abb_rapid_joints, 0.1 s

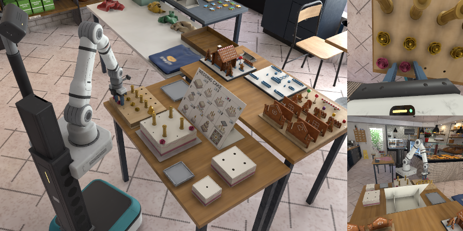R joints -13 27 131 -1 21 21, 439 84 44, 1 0 -100, -14 -99 0, 44. Torso joints 495. Base. Camera -712 -1073 1330, 63 41 -66, 55 -84 1
MoveAbsJ [-12.6,27.4,131.4,-0.8,20.9,21.3], vmax, fine, tool0;
g_MoveTo 43.7;
Set_torso [495.2];
Set_base [0.0,0.0,0.0];

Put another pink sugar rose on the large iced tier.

g_MoveTo 37.8;
